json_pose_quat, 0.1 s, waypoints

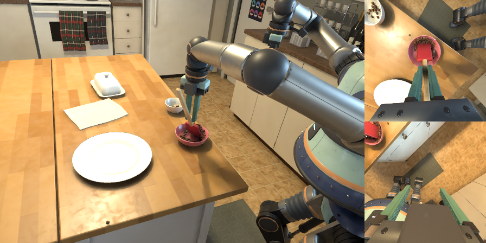R 332 -211 1083, 0 0 -100, 0 -100 0, 80. L 518 86 974, -1 0 -100, -99 11 1, 13. Camera 309 796 1427, 27 -80 -54, -92 -37 9
{"right": {"position": [0.332, -0.211, 1.083], "rotation": [0.002, -1.000, 0.001, -0.001], "gripper": 0.080}, "left": {"position": [0.518, 0.086, 0.974], "rotation": [0.004, 0.669, -0.744, -0.003], "gripper": 0.013}}

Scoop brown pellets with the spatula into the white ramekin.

{"right": {"position": [0.332, -0.211, 1.082], "rotation": [0.001, -1.000, 0.001, 0.000]}, "left": {"position": [0.521, 0.108, 0.956], "rotation": [0.117, 0.661, -0.735, 0.097], "gripper": 0.000}}
